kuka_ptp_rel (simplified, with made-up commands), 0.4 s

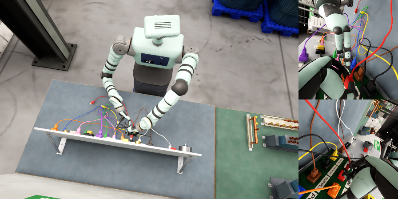R joints 24 27 -17 114 45 -50 -62, 567 -135 151, 94 -8 -34, 8 100 0, 60, tips 13 -10 103, 13 88 104, 5 36 62. L joints 121 14 -139 70 56 12 35, 609 -76 137, 50 0 -87, 0 100 0, 6, tips 15 -26 91, 15 -51 92, 5 -38 53. Torso joints 237. Base. Camera 764 1 1290, -36 0 -93, -15 99 6

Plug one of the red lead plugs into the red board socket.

L: PTP_REL {A1 -0.04, A2 -3.30, A3 -4.98, A4 -5.90, A5 -6.57, A6 6.32, A7 8.04}
L: GRIP(0.0)
